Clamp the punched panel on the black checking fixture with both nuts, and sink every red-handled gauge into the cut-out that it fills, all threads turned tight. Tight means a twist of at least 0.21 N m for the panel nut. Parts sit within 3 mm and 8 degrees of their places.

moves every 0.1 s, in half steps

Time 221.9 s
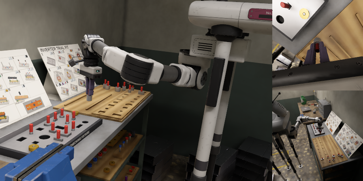C514 R456582534501600500434501575011e504535463

R507500387
R508500389
R507502392
R506518401
R506536416498500501500
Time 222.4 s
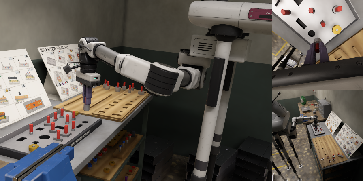C514 R458585506501600500434501575011e523538449

R504546451
R500544483
R500528500
R501510502
hold
hold
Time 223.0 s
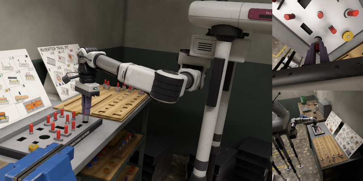C514 R458592502501600499434501575011e527543446

R498500501
R498504501
R501508502
R501510502
R500510500
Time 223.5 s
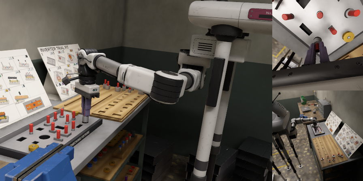C514 R458594503501600499434501575011e527544446

R500510500
R500510500
R500512500
R500512500
R500510500
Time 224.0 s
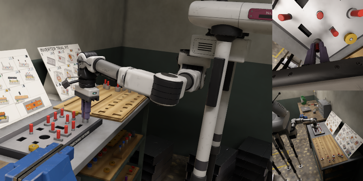C514 R458597503501600499434501575011e527545446

R500510500
R500510500
R500508500
hold
hold
R500500500
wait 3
R500500500500500500515
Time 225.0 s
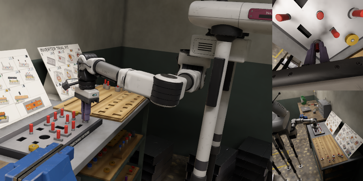C514 R458599503501600499434501575011e527546446

hold
hold
hold
hold
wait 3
R500472500
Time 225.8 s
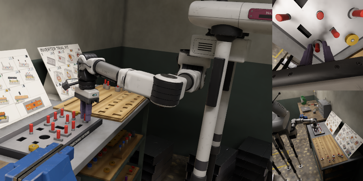C514 R458599503501600499434501575026e527546446

R503446507
R514446542
R525468580
R532486602
R531496606502500499504
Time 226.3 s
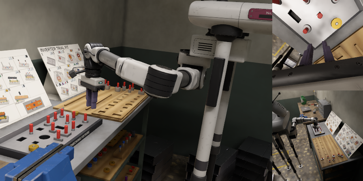C514 R462589517501600499434501575026e521540450

R532498608
R534500607
R534500607
R534500607
R532500608
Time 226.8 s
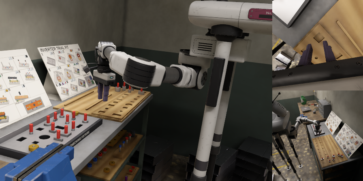C514 R471588545501600499434501575030e504536462

R532500608
R534500607
R534500607502498499500e438496589
R534500607
R532500608
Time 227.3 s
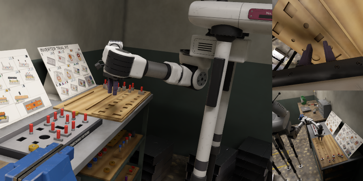C514 R479589574501600500433501574030e487534485

R532500608
R534500607
R534500607
R532498608
R532498608
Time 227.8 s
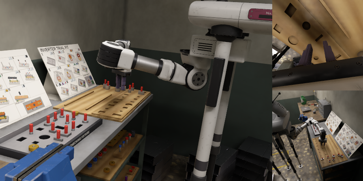C514 R487589600501600499433501574030e478531513

R534500607
R534500607
R534500607
R533498605
R529500600
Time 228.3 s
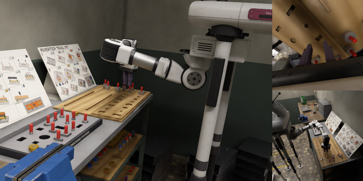C514 R496588631501600499433501574030e478530543

R523500581503498501500
R518500557
R509498529
hold
hold
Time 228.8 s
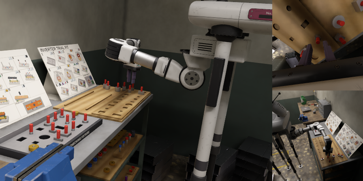C514 R500588644500600500432500574030e481530556

R497500499
hold
hold
R500524500
R501546502
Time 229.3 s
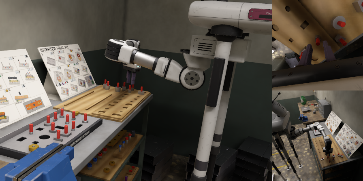C514 R500591644500600500432500574030e481531556

R501550502
R500540500
R500522500
hold
R500500500498500501500
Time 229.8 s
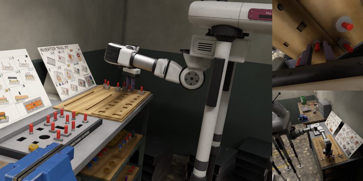C514 R500598644500600500432500574030e480535556

R500500500498500501470
hold
hold
hold
hold
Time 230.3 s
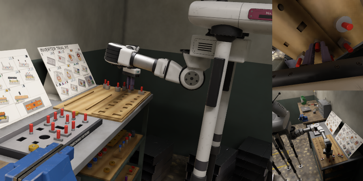C514 R500598644500600500432500574012e480535557

hold
hold
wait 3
R500468500
R499438496
R493420477e497472477
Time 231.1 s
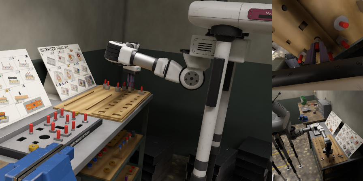C514 R500592644500600500432500574011e481532556

R485426450e492470452
R474454424
R468482403
R466498393
R466500391
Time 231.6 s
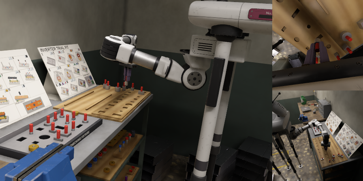C514 R493582624500600500432499574011e477528535

R467500390
R467502390499502498500
R466502393
R466500393
R466500393
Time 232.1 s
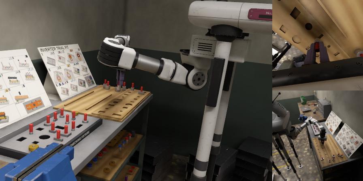C514 R485582595500600501433500574011e480529505

R466500391498500501500
R466500391
R466500393
R466500393
R466500393
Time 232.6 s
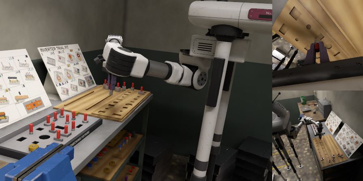C514 R477582569500600500433500574011e491533478

R466500393
R466500393
R466498393
R466498393
R466500393e566486450
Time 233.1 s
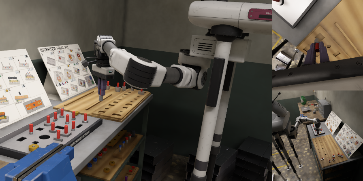C514 R468582538501600500433500574011e508537458

R466500393e568480454
R466500391498502501500e560494461
R466500391e553508466
R466500393
R466500393
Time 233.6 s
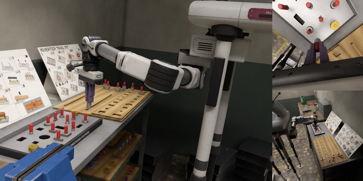C514 R459582509501600500434501575011e524536448

R466500393
R466500393
R466498393
R466498391
R464500394
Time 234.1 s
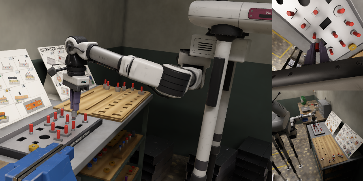C514 R450582480501600500434501575011e531538445

R464500394
R466500393
R467502395
R467516401
R471532415
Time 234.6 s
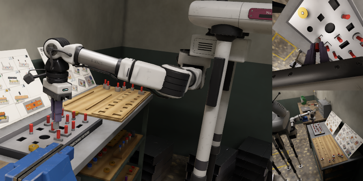C514 R442583452501600500434501575011e530539445

R482544449
R492544484
R498530501
hold
hold
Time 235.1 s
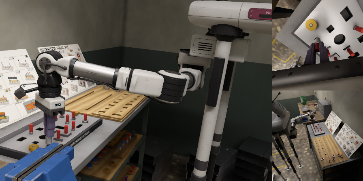C514 R440592445501600499434501575011e529543445

R499498503
hold
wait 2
R503500501
R506502500
R506506500
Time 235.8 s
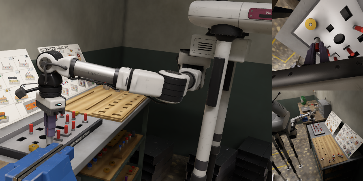C514 R441592445501600499434501575011e530543445

R503508501
R500510500
R500512500
R500512500
R500512500
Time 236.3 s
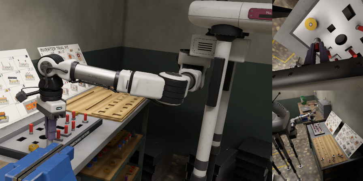C514 R441595445501600500434501575011e530544445

R500512500
R500512500
R500510500
R500510500
R500512500
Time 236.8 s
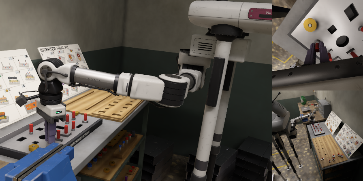C514 R441598445501600500434501575011e530546445

hold
R500502500
hold
hold
R500504500499500498515
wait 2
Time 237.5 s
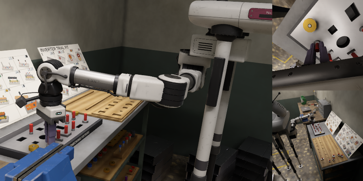C514 R441599445501600499434501575011e530546445

hold
hold
R500500500
hold
hold
R500494500
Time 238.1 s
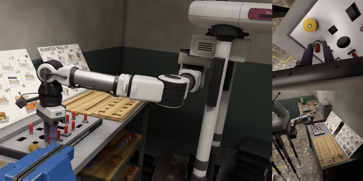C514 R441599445502600499434502575026e530546445

R500468500
R501442508
R511444543
R517466581
R521484603
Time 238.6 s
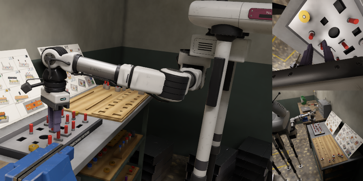C514 R442590451501600499434501575026e531541445

R524496611500500500504e502504499
R524500611e496506501
R523502612502500499500e487506505
R523500613
R523502613
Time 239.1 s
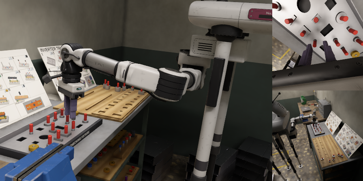C514 R448588480501600499434502575030e528541446

R524502611
R524500611
R523500612
R523500612
R524500611
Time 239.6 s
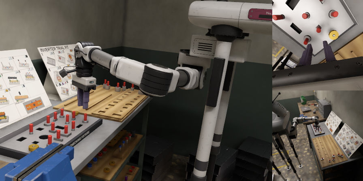C514 R454588513501600499434502575030e518540451

R524500611
R523500612
R523500612502498499500
R522500610
R524500611e437502564
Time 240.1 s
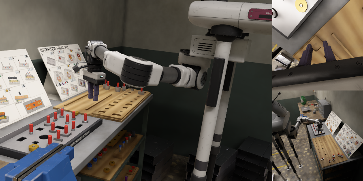C514 R460588543501600499433501574030e502537464

R524500611e439498569
R523500612e441494575
R523500612
R523500612
R524500611
